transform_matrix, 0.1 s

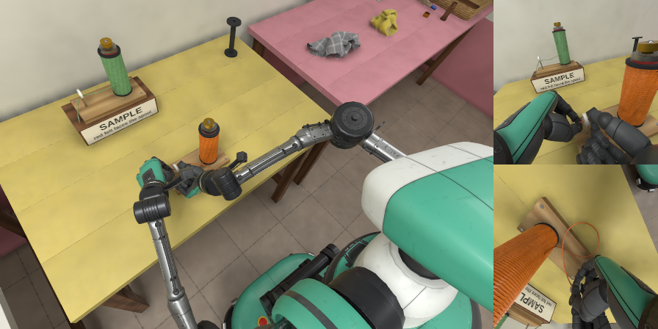R 603 194 75, 94 32 -13, -14 -1 -99, 0, tips 18 40 107, 20 51 108, 7 44 67, -10 42 59, -22 41 54. L 605 219 67, 19 -49 -85, -98 -8 -18, 0, tips 15 -42 124, 17 -51 125, 6 -44 67, -10 -40 60, -21 -40 54. Base. Camera 214 343 777, 35 -40 -85, -59 -80 13
right matrix: 0.321 -0.139 0.937 0.603 -0.946 -0.009 0.323 0.194 -0.037 -0.990 -0.135 0.075; gripper: 0.000; thumb: 0.018 0.040 0.107; index: 0.020 0.051 0.108; middle: 0.007 0.044 0.067; ring: -0.010 0.042 0.059; little: -0.022 0.041 0.054
left matrix: -0.013 -0.981 0.194 0.605 -0.869 -0.085 -0.487 0.219 0.494 -0.175 -0.852 0.067; gripper: 0.000; thumb: 0.015 -0.042 0.124; index: 0.017 -0.051 0.125; middle: 0.006 -0.044 0.067; ring: -0.010 -0.040 0.060; little: -0.021 -0.040 0.054
base: 0.000 0.000 0.000

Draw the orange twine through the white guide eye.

right matrix: 0.321 -0.139 0.937 0.602 -0.946 -0.008 0.323 0.194 -0.037 -0.990 -0.134 0.075; thumb: 0.018 0.034 0.106; index: 0.018 0.059 0.108; middle: 0.006 0.044 0.071; ring: -0.010 0.040 0.063; little: -0.022 0.041 0.056
left thumb: 0.016 -0.054 0.120; index: 0.018 -0.039 0.121; middle: 0.006 -0.044 0.064; ring: -0.010 -0.041 0.058; little: -0.021 -0.041 0.052
